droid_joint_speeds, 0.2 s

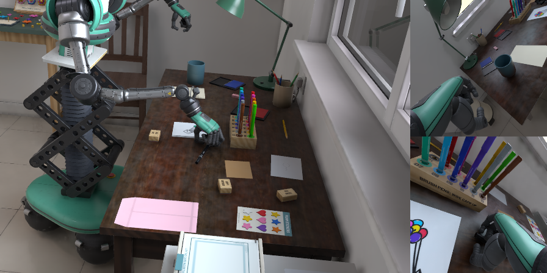R joints 22 34 -11 88 22 -62 24, 571 -362 -4, 0 0 -100, 97 -23 0, 14, tips 17 27 106, 17 68 107, 7 44 74, -10 40 66, -21 39 60. L joints -14 44 52 119 75 -91 -25, 356 467 196, 0 -1 -100, -94 34 0, 14, tips 17 -27 107, 17 -67 108, 7 -43 74, -10 -40 66, -21 -39 60. Torso joints 238. Base. Camera 622 -1859 780, -4 90 -44, 99 8 8

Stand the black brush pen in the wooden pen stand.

[0.00, -0.01, -0.01, -0.03, -0.01, 0.03, -0.01, 0.85, 0.000, 0.000, 0.000, -0.004, -0.003, 0.005, 0.000, 0.000, 0.000, 0.000, 0.000, 0.000, 0.000, 0.000, 0.000, 0.00, 0.00, 0.00, 0.00, 0.00, 0.00, 0.00, 0.86, 0.000, 0.000, 0.000, 0.000, 0.000, 0.000, 0.000, 0.000, 0.000, 0.000, 0.000, 0.000, 0.000, 0.000, 0.000, 0.000, 0.000, 0.000, 0.00]
